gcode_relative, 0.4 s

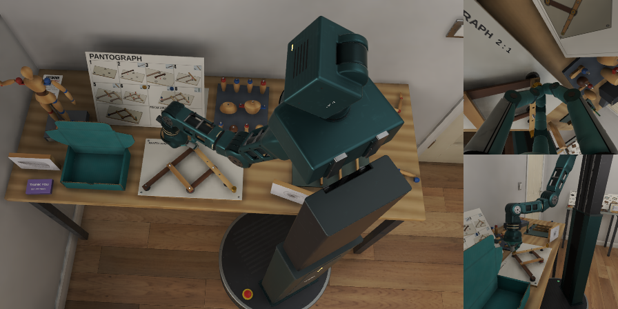R 437 157 862, -10 -43 -90, -22 -87 44, 0, tips 0 -1 151, 9 5 153, -9 5 153. Base. Camera -245 355 2328, 36 -19 -92, -48 -88 0

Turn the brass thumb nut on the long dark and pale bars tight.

G91 G1 X1.2 Y-0.2 Z9.4 A0.1 B0.1 C-31.6 S0.0
M100 (index) -1.0 -0.5 -0.5
M100 (middle) 1.0 -0.5 -0.5
